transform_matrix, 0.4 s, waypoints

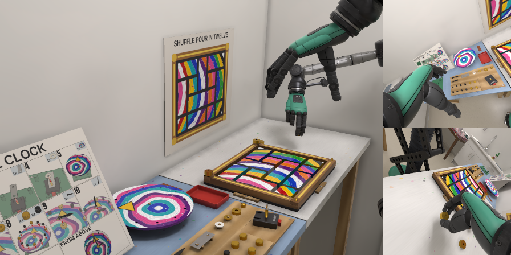R 393 -418 71, 0 -1 -100, -14 99 -2, 17, tips 15 30 125, 24 62 125, 7 63 126, -10 41 57, -21 41 52. L 377 308 387, 0 0 -100, -100 0 0, 96, tips 15 12 123, 21 -106 124, 4 -106 125, -13 -107 122, -28 -104 102. Base. Camera 364 1119 574, 26 -91 -32, -96 -28 1
right matrix: -0.990 -0.143 0.003 0.393 -0.143 0.990 -0.015 -0.418 -0.001 -0.015 -1.000 0.071; gripper: 0.017; thumb: 0.015 0.030 0.125; index: 0.024 0.062 0.125; middle: 0.007 0.063 0.126; ring: -0.010 0.041 0.057; little: -0.021 0.041 0.052
left matrix: 0.000 -1.000 -0.001 0.377 -1.000 0.000 0.002 0.308 -0.002 0.001 -1.000 0.387; gripper: 0.096; thumb: 0.015 0.012 0.123; index: 0.021 -0.106 0.124; middle: 0.004 -0.106 0.125; ring: -0.013 -0.107 0.122; little: -0.028 -0.104 0.102
base: 0.000 0.000 0.000

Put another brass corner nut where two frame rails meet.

right matrix: -0.700 -0.714 0.001 0.323 -0.714 0.700 0.001 -0.328 -0.001 0.000 -1.000 0.071; gripper: 0.002; thumb: 0.018 0.054 0.116; index: 0.022 0.052 0.121; middle: 0.006 0.050 0.121; ring: -0.011 0.042 0.056; little: -0.021 0.041 0.051
left matrix: 0.000 -1.000 -0.001 0.376 -1.000 0.000 0.002 0.309 -0.002 0.001 -1.000 0.386
